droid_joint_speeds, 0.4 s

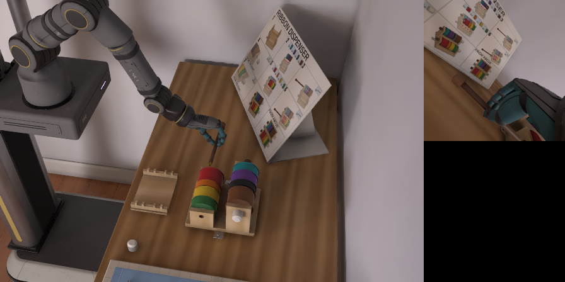R joints 19 43 15 118 -1 -35 -12, 554 -9 45, 31 0 -95, 95 1 31, 6, tips 13 28 104, 17 46 106, 3 47 105. Torso joints 575. Base. Camera 721 -986 1024, -13 70 -70, 98 18 0

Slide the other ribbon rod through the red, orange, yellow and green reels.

[0.00, 0.03, -0.01, -0.02, -0.02, -0.04, 0.00, 1.00, 0.000, 0.000, 0.000, 0.000, 0.000, 0.000, 0.000, 0.000, 0.000, 0.000, 0.000, 0.000, 0.000]
